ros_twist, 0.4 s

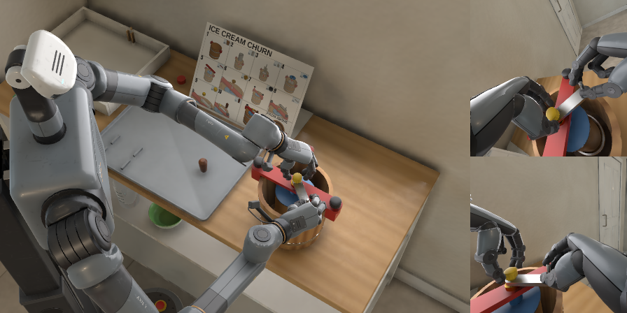R 622 -42 250, 39 71 -59, 91 -21 35, 12, tips 17 33 123, 25 62 125, 6 62 125, -13 40 67. L 619 44 257, 0 0 -100, -99 10 0, 30, tips 17 -24 123, 26 -70 125, 6 -70 124, -13 -41 61. Base. Camera 260 -834 1572, 13 59 -79, 97 -23 -2

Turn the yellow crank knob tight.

right_twist: {linear: {x: 0.000, y: 0.000, z: 0.000}, angular: {x: 0.00, y: 0.00, z: 0.00}}
right_gripper: {position: 0.012}
right_thumb: {thumb_x: 0.000, thumb_y: 0.000, thumb_z: 0.000}
right_index: {index_x: 0.000, index_y: 0.000, index_z: 0.000}
right_middle: {middle_x: 0.000, middle_y: 0.000, middle_z: 0.000}
right_ring: {ring_x: 0.000, ring_y: 0.000, ring_z: 0.000}
left_twist: {linear: {x: 0.002, y: -0.001, z: 0.005}, angular: {x: -0.02, y: -0.02, z: 1.43}}
left_gripper: {position: 0.021}
left_thumb: {thumb_x: 0.000, thumb_y: -0.006, thumb_z: 0.000}
left_index: {index_x: 0.000, index_y: 0.018, index_z: 0.000}
left_middle: {middle_x: 0.000, middle_y: 0.018, middle_z: 0.000}
left_ring: {ring_x: 0.000, ring_y: 0.001, ring_z: 0.009}
cmd_vel: {linear: {x: 0.000, y: 0.000}, angular: {z: -0.002}}
